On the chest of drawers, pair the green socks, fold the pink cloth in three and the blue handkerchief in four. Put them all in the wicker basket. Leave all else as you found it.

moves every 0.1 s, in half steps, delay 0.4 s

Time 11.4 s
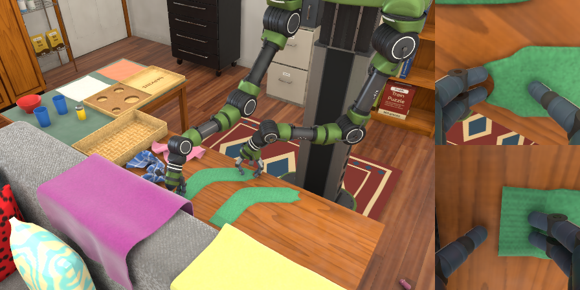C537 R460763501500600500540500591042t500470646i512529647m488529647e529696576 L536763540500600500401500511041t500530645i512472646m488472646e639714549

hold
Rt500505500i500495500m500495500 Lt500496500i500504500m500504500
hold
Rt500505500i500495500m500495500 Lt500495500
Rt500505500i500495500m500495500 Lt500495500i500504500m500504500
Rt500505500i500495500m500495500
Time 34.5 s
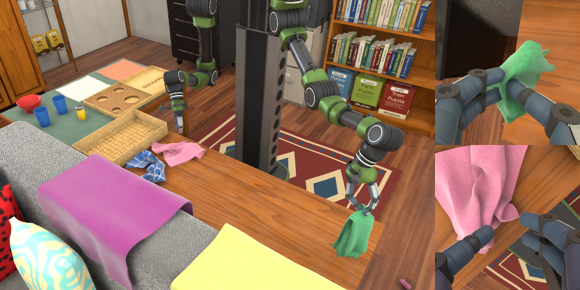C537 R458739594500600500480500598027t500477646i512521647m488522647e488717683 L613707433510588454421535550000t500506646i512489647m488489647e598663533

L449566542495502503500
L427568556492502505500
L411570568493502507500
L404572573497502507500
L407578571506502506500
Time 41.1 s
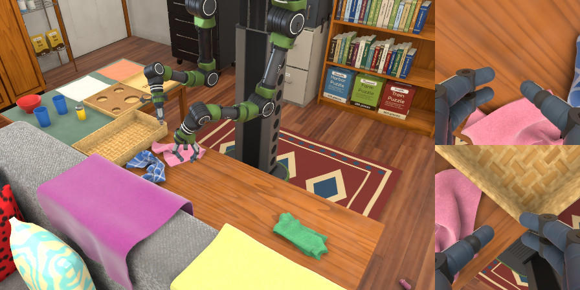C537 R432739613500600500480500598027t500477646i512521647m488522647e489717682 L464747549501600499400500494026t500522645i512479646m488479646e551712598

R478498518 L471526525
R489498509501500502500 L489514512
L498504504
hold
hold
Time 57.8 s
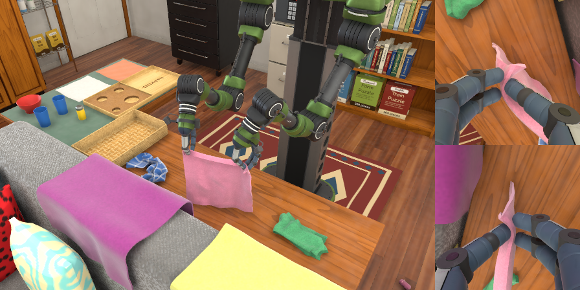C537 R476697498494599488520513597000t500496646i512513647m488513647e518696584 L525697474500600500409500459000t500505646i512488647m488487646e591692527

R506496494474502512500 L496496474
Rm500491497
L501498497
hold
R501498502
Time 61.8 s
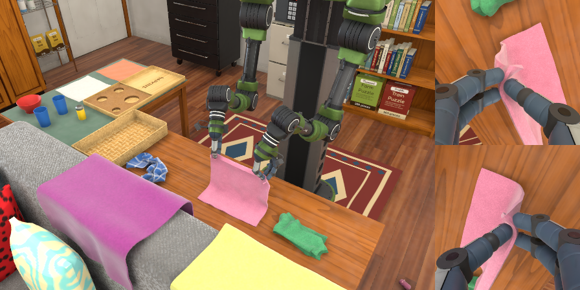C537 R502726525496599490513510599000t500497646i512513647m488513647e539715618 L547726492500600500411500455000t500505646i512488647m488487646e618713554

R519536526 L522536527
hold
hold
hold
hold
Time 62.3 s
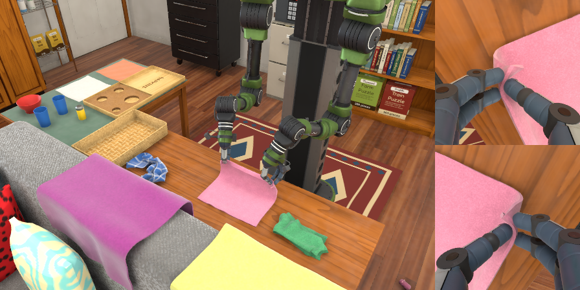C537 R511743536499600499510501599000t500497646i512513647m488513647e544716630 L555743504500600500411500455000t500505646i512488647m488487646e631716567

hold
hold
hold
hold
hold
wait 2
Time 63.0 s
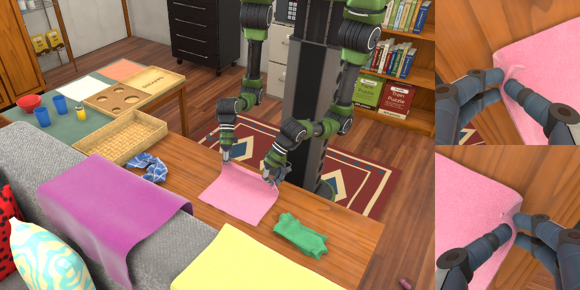C537 R511744537500600500510500600000t500497646i512513647m488513647e544716630 L556744505500600500411500455000t500505646i512488647m488487646e632716568

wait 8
R489518486500502500500 L488520489500498500500
R476540470502504499500 L475540476500496500500
R464562454502506499500 L465562460501494502500
R460570447500506500500 L461570454501492502500
R465566451 L467566455
R474552462498504501500 L475552464498494501500
R484532479 L486532478
hold
hold
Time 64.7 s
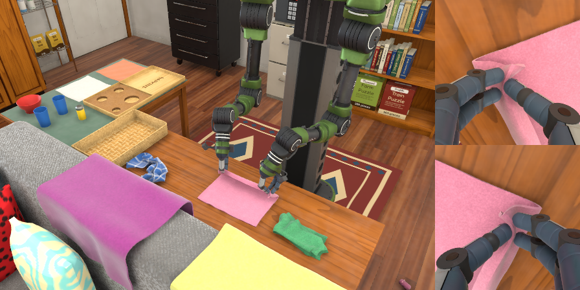C537 R505755530501600501513499599000t500497646i512513647m488513647e541716623 L550755498500600501412501452000t500505646i512488647m488487646e627716563

R500498500
hold
hold
hold
hold
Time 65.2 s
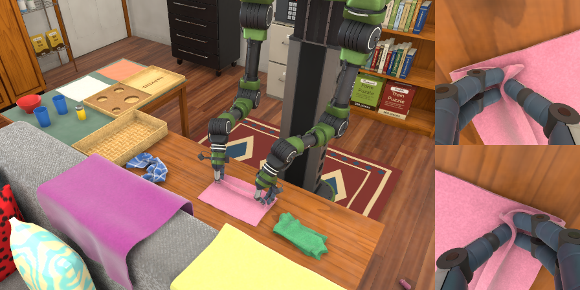C537 R503760526500600501514499599000t500497646i512513647m488513647e540715621 L548760494500600500413500450000t500505646i512488647m488487646e625715561

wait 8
Rt500508496i500493497m500493497 Lt500492496i500507497m500506498
Rt500495499i500500499m500500499 Lt500504499i500499499m500500499
Rt500484500i500506500m500506500 Lt500515500i500493500m500494501
Rt500482500i500507500m500508500 Lt500517500i500491500m500492501
Rt500486500i500507500 Lm500492501
Rt500494500 Lm500496500
hold
hold
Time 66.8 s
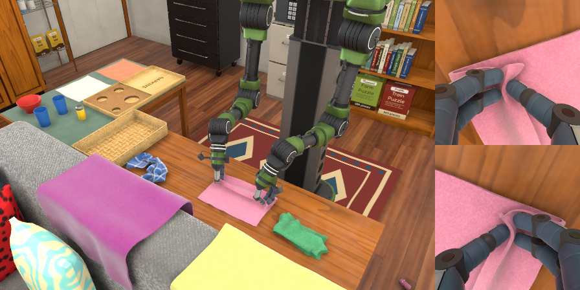C537 R503760526500600500514500599006t500491645i512515646m488514646e540715621 L548760494500600500413500450006t500510645i512486646m488486646e626716562

R499480498 L499480498497500502500
R496456493 L496454493494500506500
R479442471500504500500 L480440472494498506500
R459444443500506500500 L462444444
R442464420500508500500 L446464418502496499500
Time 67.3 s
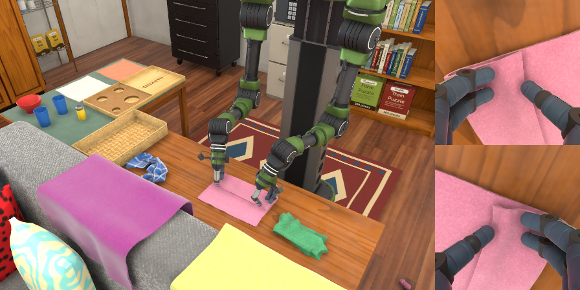C537 R502760526500600500514500599026t500478645i512521646m488521647e540715621 L548760494500600500413500450027t500523645i512479646m488479647e626716562

R433486410500508500500 L438486406506496494500
R439504418500508500500 L445504414506496494500
R451512434498506501500 L455512429502496496500
R469510458498504501500 L472510456
L486504478
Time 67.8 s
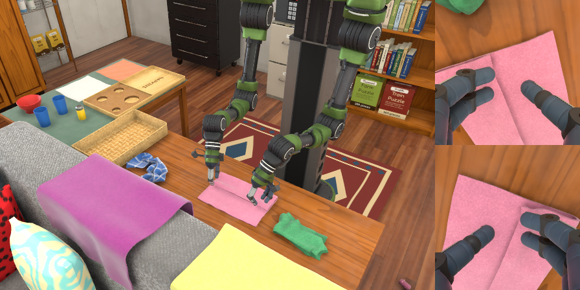C537 R496751516500600500518500598026t500478645i512521646m488521647e535713612 L541751484498600498414497449027t500523645i512479646m488479647e619714555

hold
hold
hold
hold
L501500502
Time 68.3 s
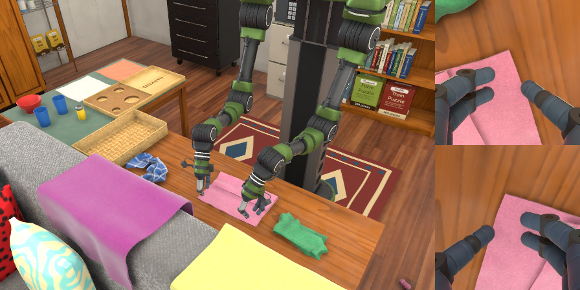C537 R487753505500600500521500598026t500478645i512521646m488521647e528707599 L533753472500600500415500447027t500523645i512479646m488479646e608708543

hold
L501500502
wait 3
R503516498t500494500i500506500m500506500 L498516504498498504500t500506500i500494500m500494500
R505534497t500492500i500508500m500508500 L497534507494496506500t500507500i500492500m500492500
R507548496 L498548508496494505500t500506500
R505550497i500503500 L500550507
R503544498 L500542504502496499500
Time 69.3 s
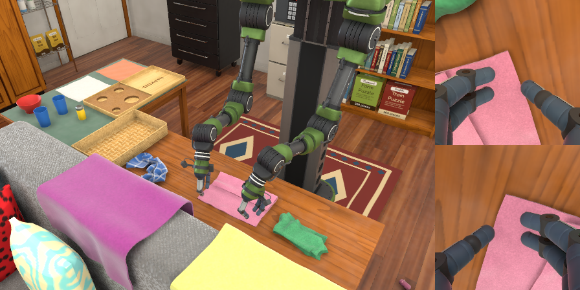C537 R487753504500600500521500598027t500478645i512522646m488521647e529707599 L533753472500600500415500447027t500523645i512479646m488479647e608708543

R503534501 L501532502504498495500
L500518500504500495500
R501508502
hold
hold
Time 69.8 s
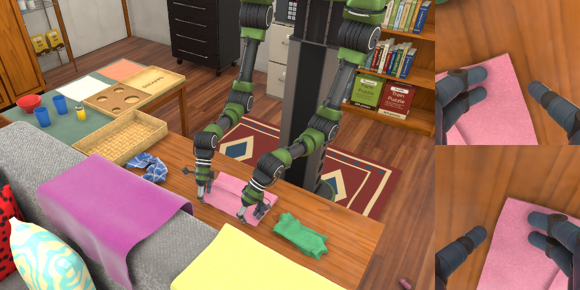C537 R488761504500600500521500598042t500470645i512529646m488529647e529707599 L533762473498600498417497445041t500530645i512471646m488471647e610709545

Rt500504500i500497501m500496500 Lt500496500i500503501m500503501
Rt500505500i500496500 Lt500495500i500504500m500504500
Rt500505500i500496500 Lt500495500i500504500
Rt500505500i500495500m500496500 Lt500495500i500505500m500505500
Rt500505500m500496500 Lt500495500
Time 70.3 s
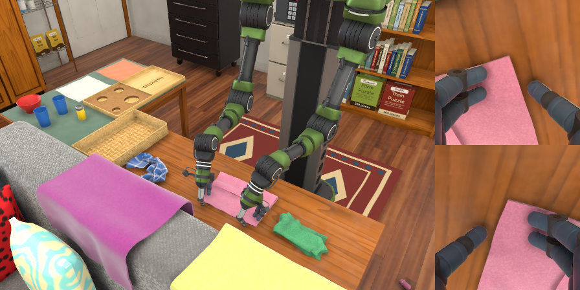C537 R488763503500600500521500598041t500470645i512529646m488529646e529707599 L533763473500600500417500445042t500530645i512471646m488471646e608708544

Rt500505500i500496500m500496500 Lt500495500i500504500
Rt500505500i500496500m500496500 Lt500495500i500504500m500504500
Rt500505500i500496500m500496500 Lt500495500i500504500m500504500
Rt500505500i500496500m500496500 Lt500495500i500504500
Rt500505500i500496500 Lt500495500i500504500m500504500
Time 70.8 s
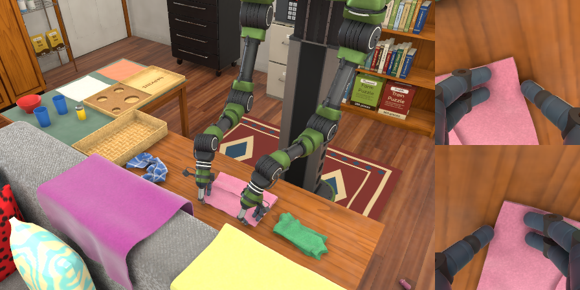C537 R488763504500600500521500598029t500478645i512524646m488525646e529707598 L533763473501600500417501445029t500522645i512476646m488475646e608708544

Rt500505500i500496501m500496501 Lt500495500i500504501
Rt500505500 Lt500495500m500504501
Rt500505500i500496500m500496500 Lt500495500i500504501
Rt500505500i500495500m500495500 Lt500495500i500505500m500504500
Rt500505500i500495500m500495500 Lt500495500i500506500m500505500
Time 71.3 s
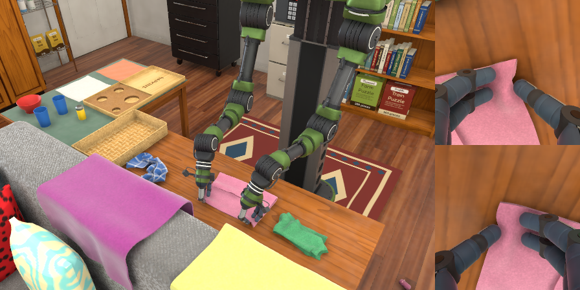C537 R488763504500600500521500598018t500485645i512520646m488521646e529707598 L533763473500600500417501445018t500514645i512480646m488479646e608708544

Rt500505500i500495500m500495500 Lt500495500i500506500m500505500
Rt500506500i500495500m500495500 Lt500494500i500505500m500505500
Rt500506499i500495500m500495500 Lt500494499i500505500m500505500
Ri500494500m500495500 Lt500497499i500506500m500505500
Rt500502499m500494500 Lm500501500
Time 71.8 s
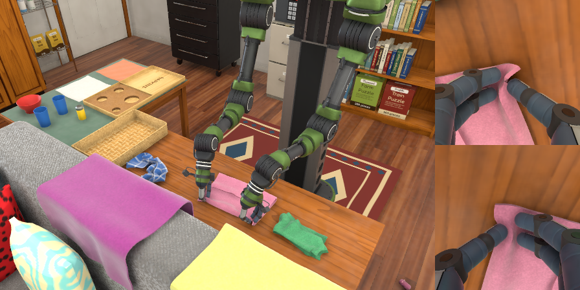C537 R488763503500600500521500598005t500493646i512515647m488515647e529707598 L533763473500600500417500445006t500507646i512486647m488483647e608708544

Rt500503498i500498499m500498499 Lt500494498i500503499m500503499
Rt500508497i500495498m500496498 Lt500489495i500505497m500506498
Rt500513495i500492497m500493497 Lt500485493i500508496m500509497
Rt500514493i500490496m500490496 Lt500485493i500509496m500510497
Rm500490497
hold
Ri500492497
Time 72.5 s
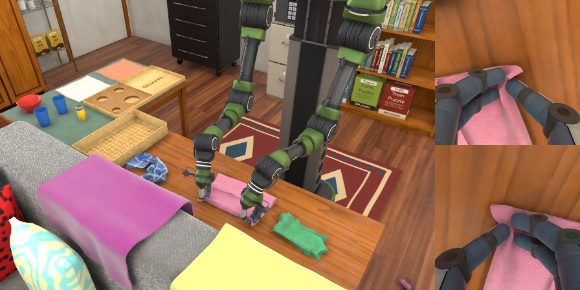C537 R488763503500600500521500598000t500495646i512512647m488513647e529707598 L532763473500600500417500445002t500506647i512489647m488484647e608708544

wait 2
R506484513 L508484509498502501500
R514464522 L516462518498504504500
R525440539 L527440535498508501500
R537428555501498502500 L538428552500510500500
R548430572501496502500 L548432569502510499500
R555446583500492500500 L557446582502510499500
R561476592500492500500 L562474591502508499500
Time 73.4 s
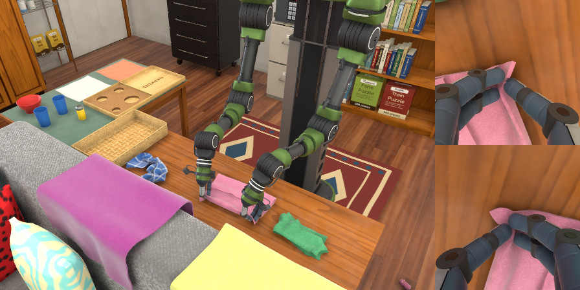C537 R489760505500600500521500598000t500496646i512509646m488513647e529708600 L534760475499600500416499446000t500505646i512489647m488486646e610709545

R563504592500492500500 L562502591501508497500
R557530582 L557530582501506497500
R546544568 L547544567
R533548548 L534548547502502499500
R520544532 L521544529
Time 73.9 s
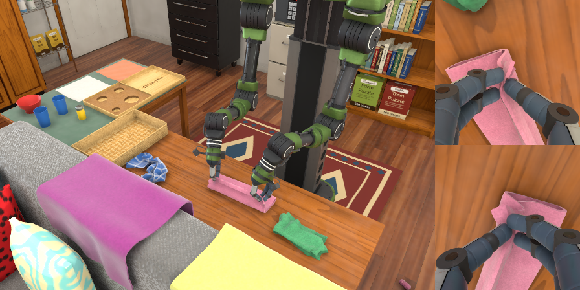C537 R500749521499600499517501598000t500496646i512508645m488513647e536713613 L544749490499600500412499452000t500505646i512489647m488486646e619714555

R511530517 L512530516
L505516508
hold
hold
hold
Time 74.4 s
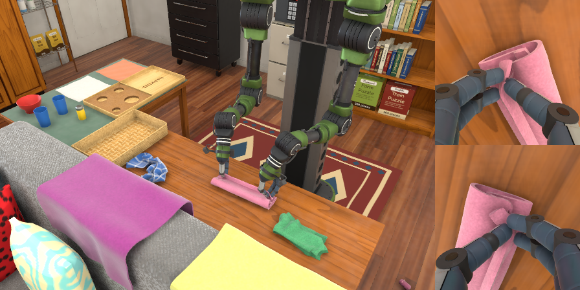C537 R508758532499600500516500599000t500496645i512508645m488513647e543716628 L552758501500600500411500454000t500505646i512489647m488486646e630716566

Ri500495498 Lm500508497
Rt500505496i500499499m500495497 Lt500494496i500505498m500504498
Rt500492499i500507501m500502499 Lt500507498i500497499m500498499
Rt500483500i500512501m500508500 Lt500516499i500491500m500494500
Rt500482501i500513502m500509501 Lt500517500i500490500m500492501
Rt500486501 Lm500494501
Ri500503500 Lt500505500i500497500
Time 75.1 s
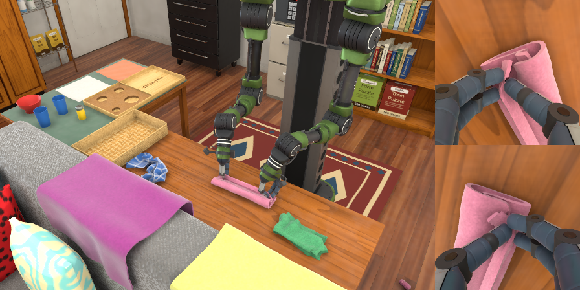C537 R508759533499600500516500599000t500496645i512508645m488513646e544716629 L553759502500600500411500454001t500506646i512488647m488486646e631716567

Rt500498500m500501500 Lt500501500m500499500
R500494500 L500494500
R501472502 L498472501498502504500
R502446503500498500500 L490446504494502506500
R509428511500492500500t500501500 L465430513490508514500
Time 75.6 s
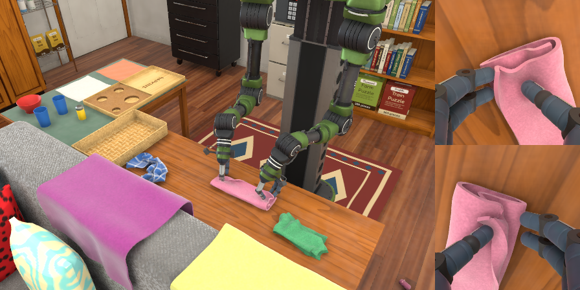C537 R508759533499600500516500599027t500476645i512521647m488521647e544716629 L553759502500600500411500454027t500523645i512479646m488479647e631716567

R515428519502486499500 L436430522487512517500
R520448528502482499500t500501500 L404450528487518517500
R523470533502478499500 L384472533491520513500
R525486536500476500500 L370488535499522503500
R526490538500474500500 L368494534505524492500
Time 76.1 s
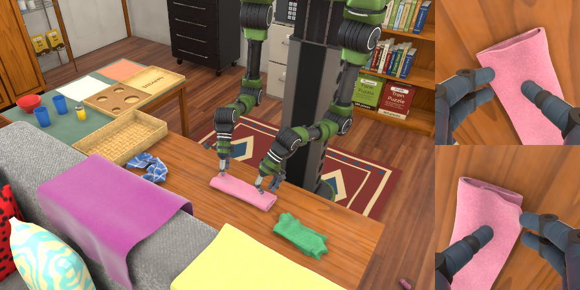C537 R509751533499600500513500599027t500477645i512521646m488521647e543716628 L549751503495600497410494456027t500523645i512479646m488479647e631716567

R528486541500472500500 L372492534508524486500
R530476543501470497500 L380490531508522483500
R531468542501472497500 L401486527508518486500
R529462538501474497500 L426484521506512491500
R522472527500482500500 L456488513504508495500
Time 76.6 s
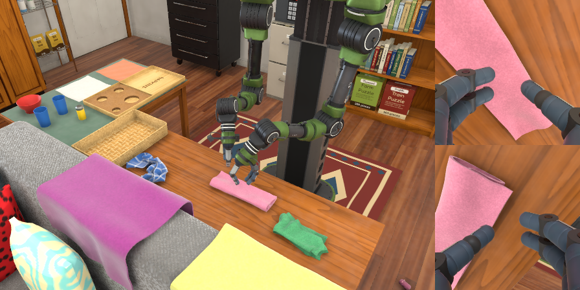C537 R513745540499600500497500600026t500478645i512521646m488521647e545717633 L524746509492600495405491471027t500523645i512479646m488479647e620715561

R511482514
L497496502
hold
hold
hold
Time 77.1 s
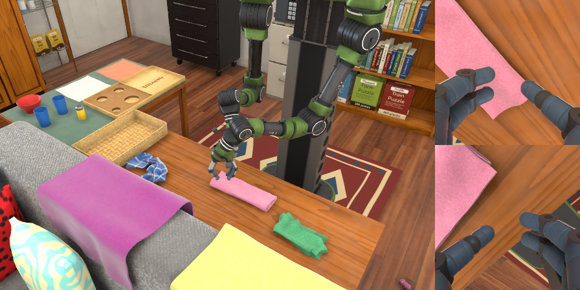C537 R519739548500600500478500598026t500478645i512521646m488521647e547717638 L506744514500600500402500481027t500523645i512479646m488479647e599707554

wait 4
B500497500
B500491500
L501498502 B500481500
B500470500
B500460500
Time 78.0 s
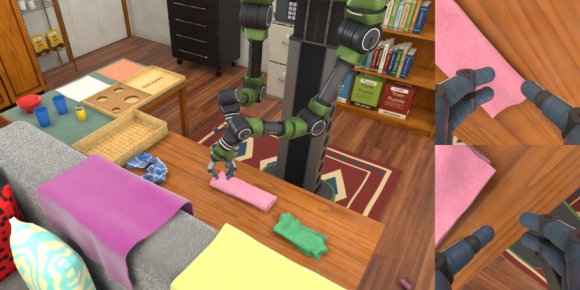C537 R519738548500600500478500598026t500478645i512521646m488521647e547717638 L506743514500600500402500481027t500523645i512479646m488479647e600707554

B499453500
B499446499
B499440499
B500435500
R499500503 B500433500
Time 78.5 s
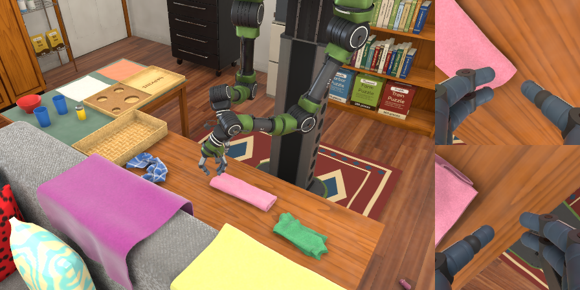C537 R507738556500600500478500598026t500478645i512521646m488521647e538717645 L495743522500600500402500481027t500523645i512479646m488479647e590707561

B499432500
B499432499
B499434499
B500438500
B500443500
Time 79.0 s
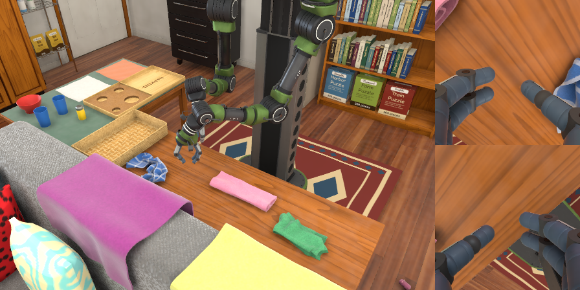C537 R477739579500600500478500598026t500478645i512521646m488521647e506717668 L465744544500600500402500481027t500523645i512479646m488479647e558707584

B500449500
B499457499
B499466500
B500476500
B500486500
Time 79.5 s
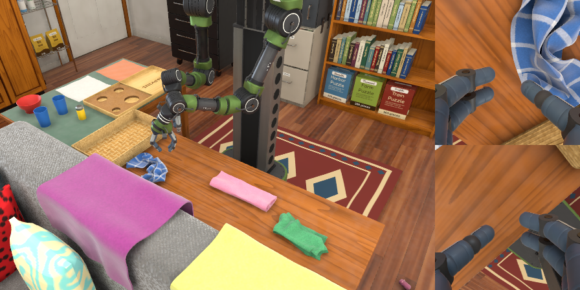C537 R451739598500600500479500598026t500478645i512521646m488521647e480717688 L439743564500600500402500481027t500523645i512479646m488479647e532707603

hold
hold
hold
hold
hold
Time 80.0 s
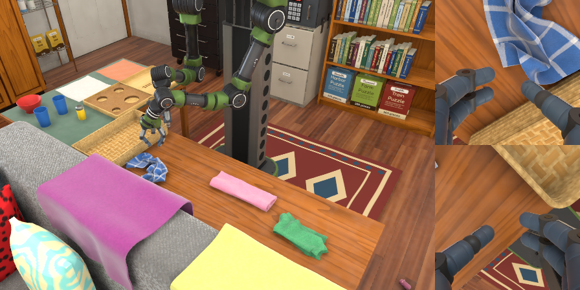C537 R442739605500600500479500598026t500478645i512521646m488521647e471717694 L430743571500600500402500482027t500523645i512479646m488479647e523708610

hold
hold
hold
L503520498500498500500t500503500i500497500m500497500
L504544495500496500500t500504500i500495500m500495500
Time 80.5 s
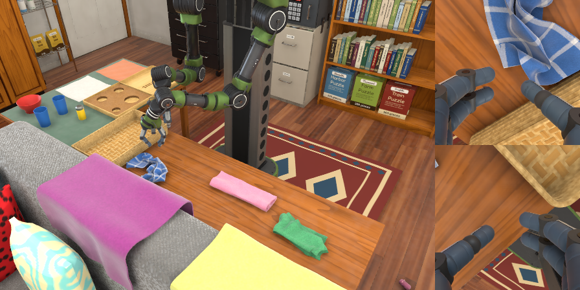C537 R442739605500600500479500598026t500478645i512521646m488521647e471717694 L430743570500600500402500482027t500523645i512479646m488479647e523707610

L506564494500494500500t500504500
L506570494500492500500
L504572495
L505570497498494501500
L503558498
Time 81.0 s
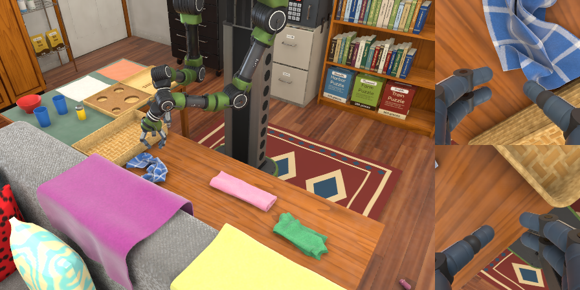C537 R442739605500600500479500598026t500478645i512521646m488521647e471717694 L430749570500600500402500480034t500526645i512475646m488475647e524708610

L504544500
L503526501
hold
hold
hold
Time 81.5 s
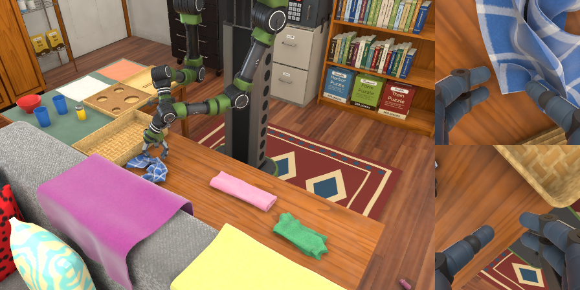C537 R442739605500600500479500598026t500478645i512521646m488521647e471717694 L431762569500600500403500476036t500527645i512474646m488474647e525709611

L503506501502500499500
Lt500497500i500504500m500504500
Lt500496500m500505500
Li500504500
Lt500496500i500504500m500505500
Li500504500m500505500
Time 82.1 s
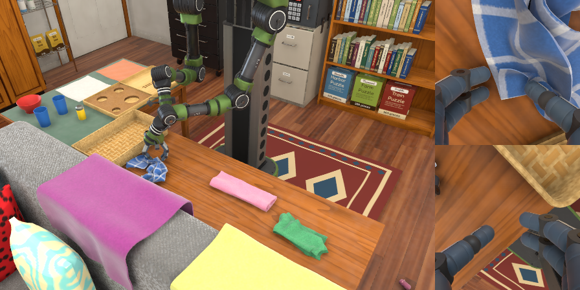C537 R443739605500600500479500598026t500478645i512521646m488521647e471717694 L431764569499600499403499476035t500526645i512474646m488474647e526709611

Lt500497501i500504500m500505500
Lt500497501i500504500m500505500
Lt500496500i500504500m500505500
Lt500496500i500504500m500505500
Lt500496500i500505500m500505500
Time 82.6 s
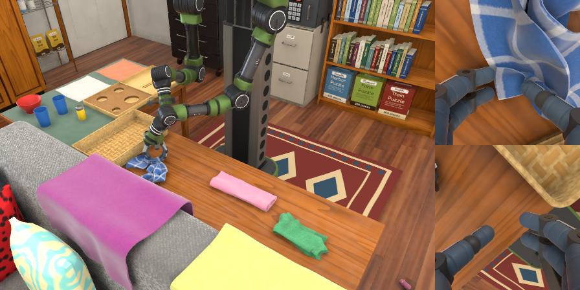C537 R442739605500600500479500598026t500478645i512521646m488521647e471717694 L430764569499600500403499476025t500522645i512480646m488480646e526709611

Lt500496500i500505500m500505500
Lt500496500i500505500m500505500
Li500505500m500505500
Lt500497501i500505500m500505500
Lt500497501i500505500m500505500
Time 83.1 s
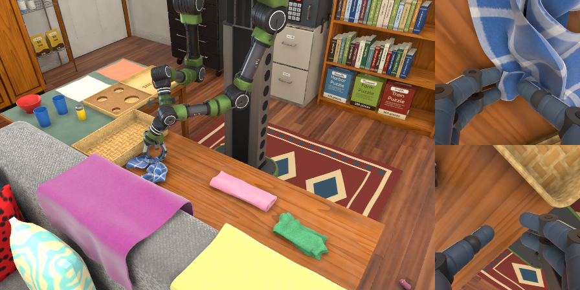C537 R442739605500600500479500598026t500478645i512521646m488521647e471717694 L430764569499600500403499476014t500518645i512485646m488487647e526709611

Lt500497501i500505500m500505500
Lt500496500i500505500m500506500
Lt500501500i500505500
Lt500498499i500502499m500503498
Lt500493498i500505498m500506497
